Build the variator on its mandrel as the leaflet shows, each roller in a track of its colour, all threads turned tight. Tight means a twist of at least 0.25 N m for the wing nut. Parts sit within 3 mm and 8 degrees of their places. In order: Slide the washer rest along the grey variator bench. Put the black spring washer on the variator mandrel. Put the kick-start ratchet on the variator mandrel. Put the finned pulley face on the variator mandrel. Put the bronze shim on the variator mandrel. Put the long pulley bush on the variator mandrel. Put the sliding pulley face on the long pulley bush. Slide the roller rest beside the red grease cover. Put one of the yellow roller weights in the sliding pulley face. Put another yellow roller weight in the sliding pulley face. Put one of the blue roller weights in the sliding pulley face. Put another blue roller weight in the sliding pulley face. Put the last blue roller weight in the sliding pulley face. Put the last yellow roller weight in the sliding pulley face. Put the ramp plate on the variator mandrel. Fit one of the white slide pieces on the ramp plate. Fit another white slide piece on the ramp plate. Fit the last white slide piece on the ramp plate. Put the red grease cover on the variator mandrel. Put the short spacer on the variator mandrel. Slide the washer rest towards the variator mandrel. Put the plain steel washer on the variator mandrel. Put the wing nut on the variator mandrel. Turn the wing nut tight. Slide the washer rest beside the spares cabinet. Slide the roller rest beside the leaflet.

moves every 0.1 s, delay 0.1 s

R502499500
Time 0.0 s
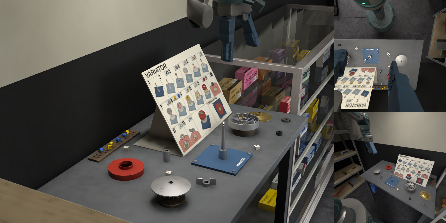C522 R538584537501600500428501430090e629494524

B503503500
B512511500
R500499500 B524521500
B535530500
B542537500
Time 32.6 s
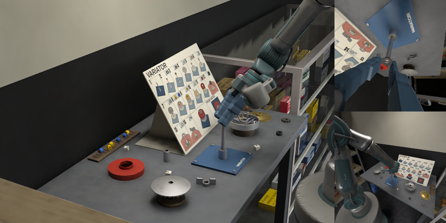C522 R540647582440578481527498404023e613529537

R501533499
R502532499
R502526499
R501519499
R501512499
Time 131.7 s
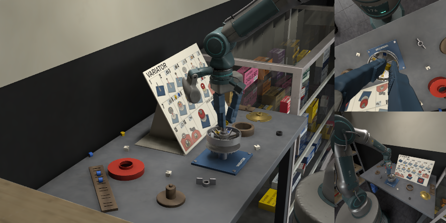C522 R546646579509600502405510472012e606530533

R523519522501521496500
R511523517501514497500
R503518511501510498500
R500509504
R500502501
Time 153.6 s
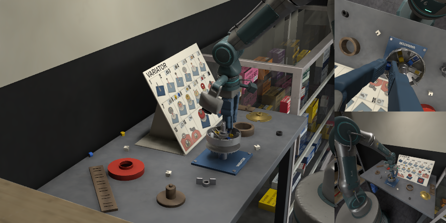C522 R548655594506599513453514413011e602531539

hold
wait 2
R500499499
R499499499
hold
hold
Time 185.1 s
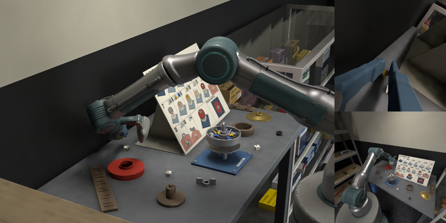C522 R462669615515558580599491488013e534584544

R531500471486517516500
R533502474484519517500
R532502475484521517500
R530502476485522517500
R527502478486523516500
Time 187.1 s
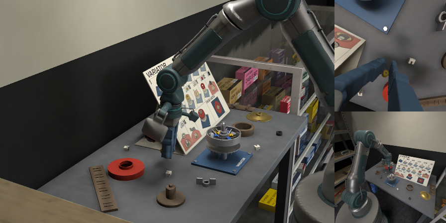C522 R499672576492600502468499405013e571545546

R503500497492527507500
R502500498492526507500
R502505499494520505500
R501513499497510503500
R501518500
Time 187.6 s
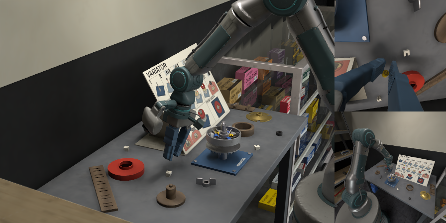C522 R500673575479598496431482430013e575543547

R500515500
R501508500
hold
R502500500
hold
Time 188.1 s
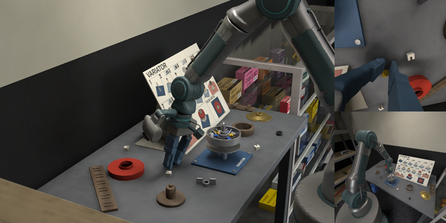C522 R500679575478597495429481432013e572545549

hold
hold
R501498500500500500510
R501498500500500500506
hold
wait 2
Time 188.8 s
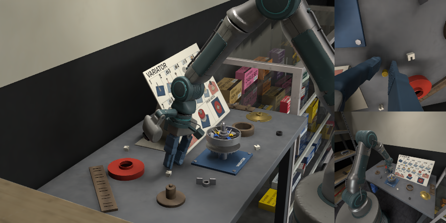C522 R500679575478597495429481432022e572545549

hold
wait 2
R498498498
R496497497499500499500
R494498500496499498500
R493499505494499498500
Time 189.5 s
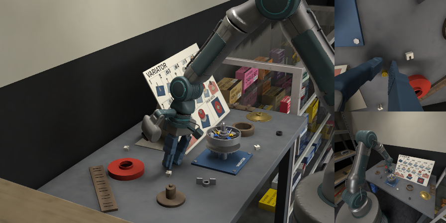C522 R499679574479598494429481432019e570546549

R495501507495499498500
R497502505496499499500
R499501502
hold
hold
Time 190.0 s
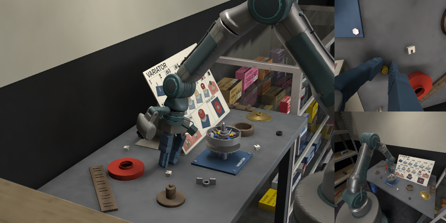C522 R496680577481597487430477432019e568549553

R501499500500500500490
hold
hold
hold
hold
R501499500500500500496
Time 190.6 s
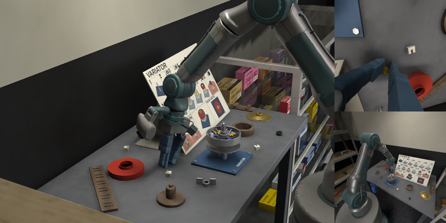C522 R496680577481597487430477432013e568549553

R501494500500500500504
R501485500
R502480500501496499500
R504483499502488495500
R505490499502481491500
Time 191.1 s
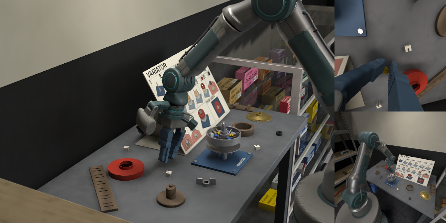C522 R497675577483598487432479429013e570547552

R506495500503477488500
R507497500503475488500
R507498500504474487500
R507498500504474487500
R507498501504474486500
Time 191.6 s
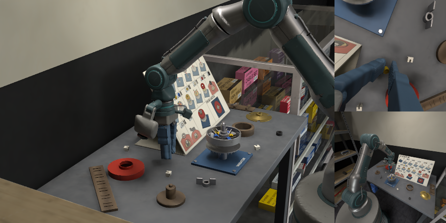C522 R499673577509599491466494406013e564551551

R507497501504474486500
R507497501505475486500
R506497501506475485500
R506497502506475485500
R506497502506476484500
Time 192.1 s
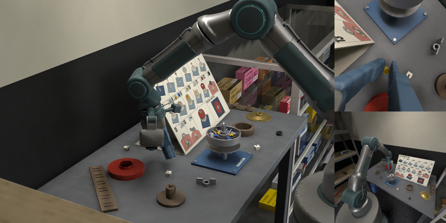C522 R502672577537592511516505401013e553558545

R507496503506476484500
R506496502507476484500
R505496502507477484500
R505496503508477484500
R505497504509477483500
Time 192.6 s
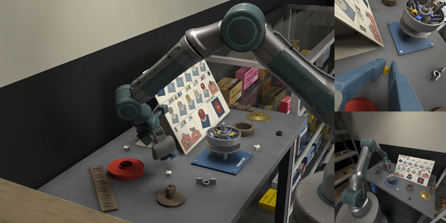C522 R504671579550578537554505416013e548562540

R505496503510478483500
R504496502510478483500
R504496502511479483500
R504496502512480483500
R503501502510484487500
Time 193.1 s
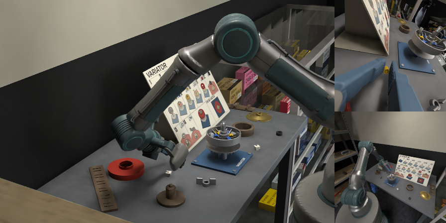C522 R506669580549550571584494446013e541568529

R502507501506491493500
R502513501502497497500
R501514500
R501511500
hold
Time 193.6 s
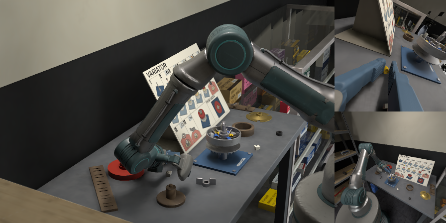C522 R506675581546543578588490453013e538573527

hold
hold
R502499500
R501500500
R501501500
R501501500
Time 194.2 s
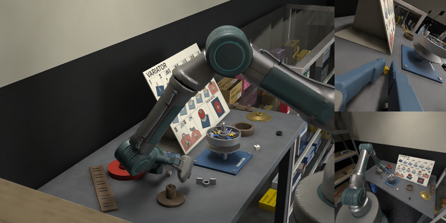C522 R506675581546543577588490453013e537574527

R501501500
R501501500
R501501500
R501499500
hold
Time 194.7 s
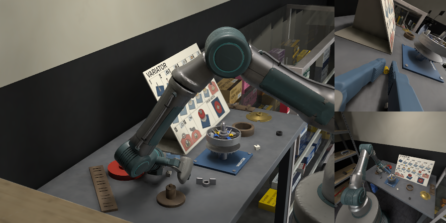C522 R506676581546543577588490453013e537575527

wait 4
R502499500500500500510
R502499500500500500508
hold
R501498500
hold
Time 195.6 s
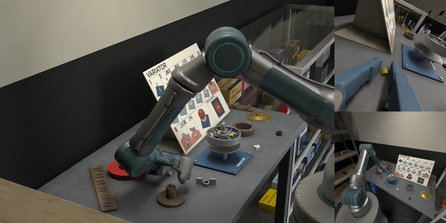C522 R506676581546543577588490453021e537574527

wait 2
R502492500
R502485499500500501500
R502479499500503504500
R502478499499506508500
R501486500499512515500
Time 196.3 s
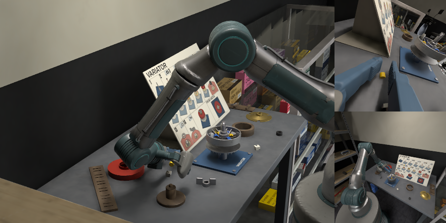C522 R507670580547545576587494451021e539571527

R501496500499517520500
R501502500499520522500
R500502499499521522500
R500501498500522522500
R500501498500522521500
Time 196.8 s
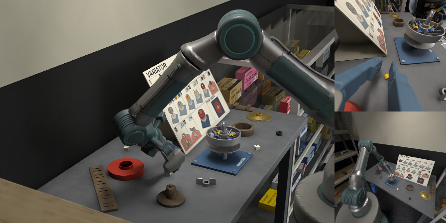C522 R506669580550563560564521426021e544565532

R500501499500522520500
R500501499500523520500
R500501499500524520500
R500501499501524519500
R499500499501524517500
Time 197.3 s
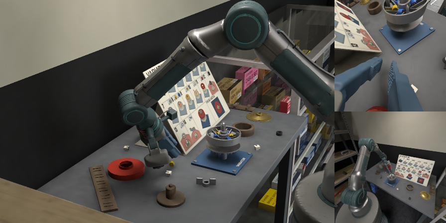C522 R505671579544580540512539409021e550559538

R499500498500524517500
R499501499500525517500
R500500499500526516500
R499501499500526515500
R499500499500526515500
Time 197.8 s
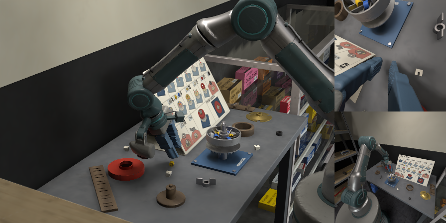C522 R505672579535590525465537414021e555556541

R499500499500526514500
R499500500500527514500
R499499500499527513500
R500500499499527513500
R499499499499527513500
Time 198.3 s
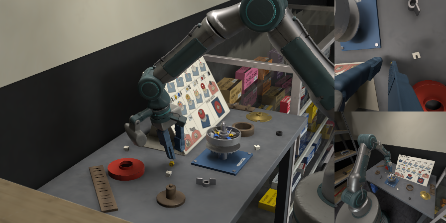C522 R503672578519598510418521447021e562551545

R499499500499527512500
R498499500499527512500
R498500500498528512500
R499500500497528511500
R499499501497527510500
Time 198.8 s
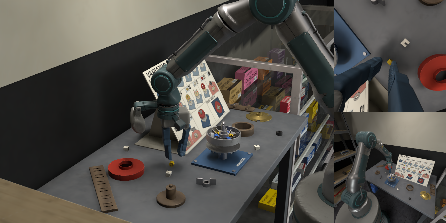C522 R502673578503600503401503489021e567547546

R499499501498523509500
R499499500499518507500
R500498500499510504500
hold
R501499500
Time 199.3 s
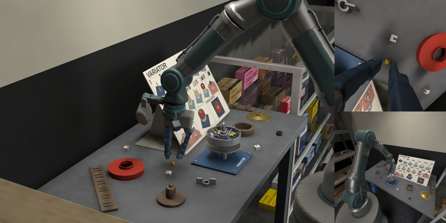C522 R501673578492600502403491521021e571545547

hold
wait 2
R500503500500500501495
R498508499
R498513500
R499513500
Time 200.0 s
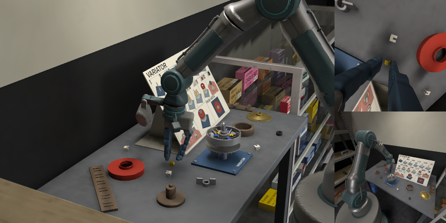C522 R501675578491600501403491521021e570546547

R501511500
R502507500
R501503500
hold
hold
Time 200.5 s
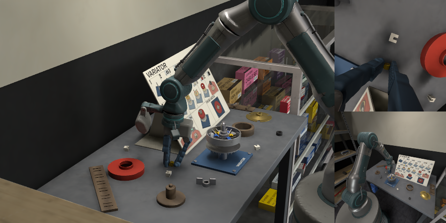C522 R500680578491600502403491521016e567548549

hold
R501500500500500500492
hold
hold
hold
R501498500
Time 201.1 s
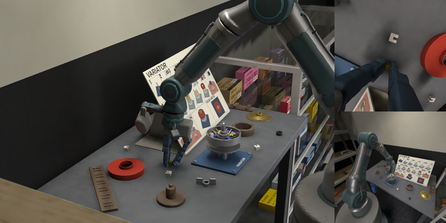C522 R500680578491600502403491521011e567548549

R502491500
R503482500
R507470500
R511463500500502500500
R516465501500509499500
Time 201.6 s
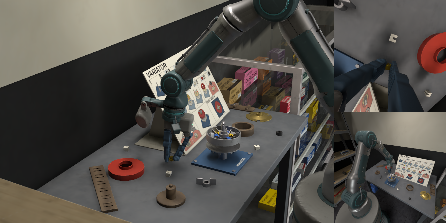C522 R501674578491600502403491521011e571545547

R520472502499518497500
R522479503498528496500
R524482503498534496500
R528484502498537496500
R532483502497537496500
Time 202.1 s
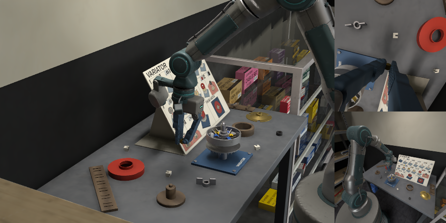C522 R511660579496600502417495555011e582539543

R534483502496537496500
R534484502496538497500
R534485502496538497500
R532485502495537498500
R527489501495536499500
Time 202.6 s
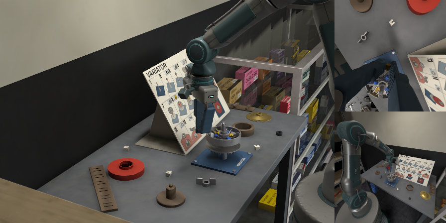C522 R527652580501600497470503595011e594534540

R522496499495536499500
R518505497495535499500
R515511495496532500500
R510512495497525500500
R505509496498516500500
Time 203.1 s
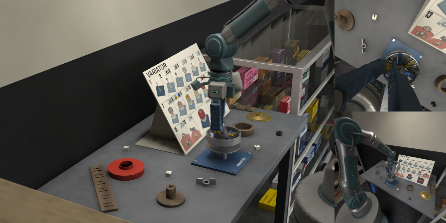C522 R538652579497599488533512594011e601532539

R502504498499508500500
hold
hold
hold
hold
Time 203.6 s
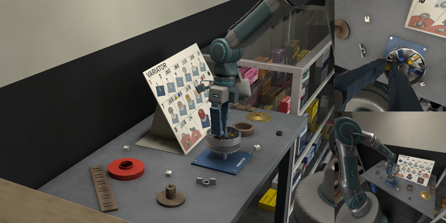C522 R539655578495599487547514587011e601532540

hold
R500499499
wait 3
R501504499500500501500
R502508499
R502509500
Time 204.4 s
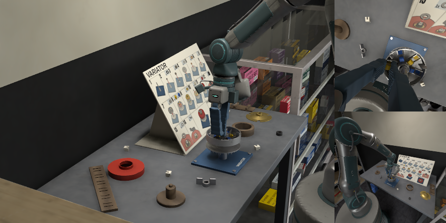C522 R539656578494599487547514587011e600532540

R501507500
hold
hold
hold
R500499500
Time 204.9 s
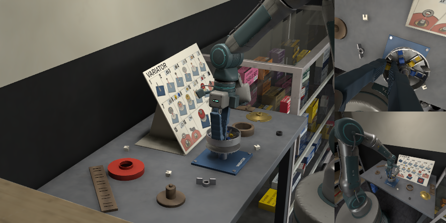C522 R539659578494599487547514587011e599532541

R500498500
R500499500
R500500499
hold
hold
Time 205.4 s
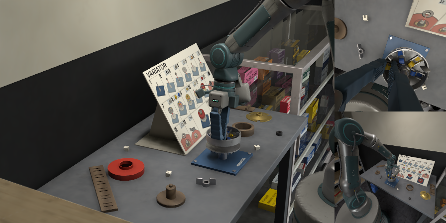C522 R539659578494599487547514587011e599532541

hold
R501500500500500501510
R501500500500500500504
hold
hold
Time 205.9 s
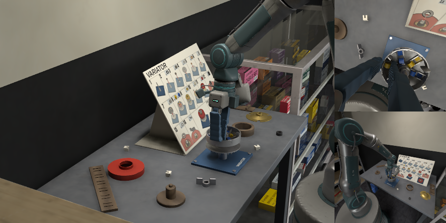C522 R539659578494599487547514587021e599532541

hold
hold
hold
hold
R501490499500500501511
R501479500
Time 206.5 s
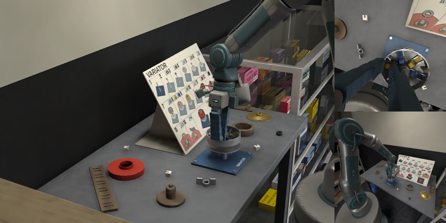C522 R539659578494599487547514587015e599532541

R502465501
R504459505501499499500
R510466519502494499500
R517480534503489498500
R523498546503485498500
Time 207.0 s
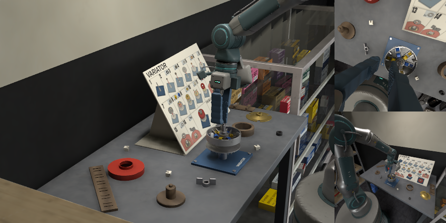C522 R541643581494599489544513589026e607530536

R525511550504484498500
R526518552505484499500
R526518552506484499500
R526518552506483499500
R525518552506483499500
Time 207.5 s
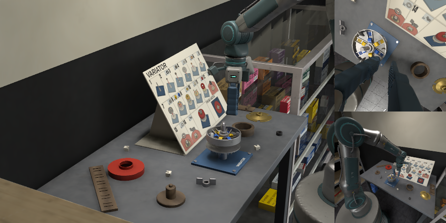C522 R553648607498600494518506598026e604533547

R525518553506483499500
R525518553506484500500
R525518552506484500500
R525518552506484500500
R525517552506484501500
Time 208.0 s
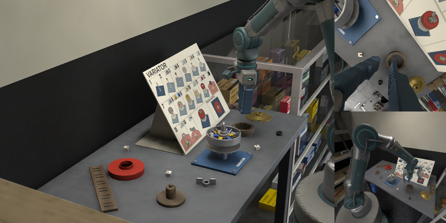C522 R567658636499600503485497599026e602540566

R525518552506484501500
R525518552506483501500
R524518551506483501500
R522516548506485502500
R520514543505487502500
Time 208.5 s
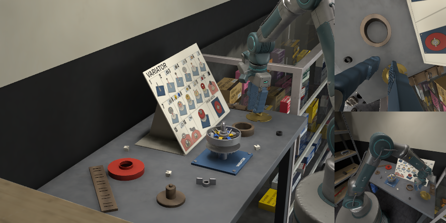C522 R579667660495599509460490591026e605547580

R515510532504490501500
R510507521503493501500
R505503509
R502500502501499500500
hold
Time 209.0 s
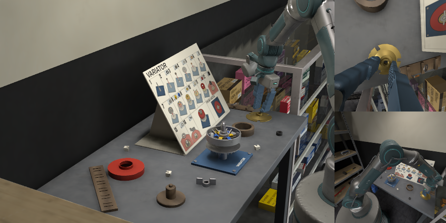C522 R586672675491599513447484583026e608554589

hold
hold
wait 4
R498505499
R497512501
R498514501
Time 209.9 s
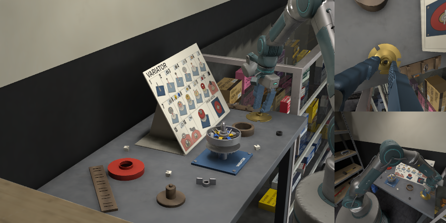C522 R586674675491599513446484583026e608555591

R499511500
R500505498
R500501498
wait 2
R500500499500500500474
hold
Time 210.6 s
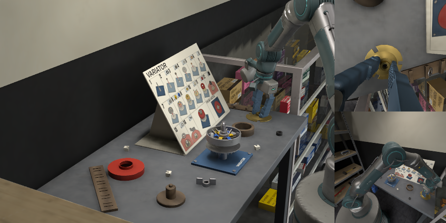C522 R585678676491599513446484583026e607557592

hold
hold
hold
hold
R500495498
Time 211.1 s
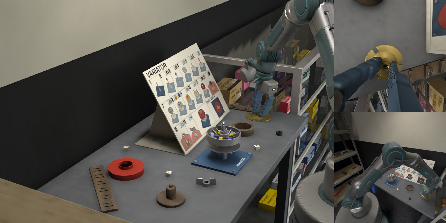C522 R585678676491599514446484583021e607557592

R499487496
R496477489500497500500
R490471478500492500500
R484470466500486500500
R479473456500482500500
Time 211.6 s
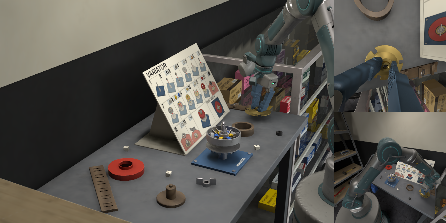C522 R582669670490599513440484579021e607552587

R477476451500481500500
R476477449499480500500
R476477449499480500500
R476477449499480500500
R476477449499480500500
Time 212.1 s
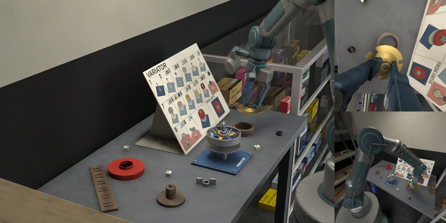C522 R570657646487599509417484553021e606540568

R476477450499480500500
R477477450499480500500
R477477449499480500500
R476477449499479501500
R476479449499476501500
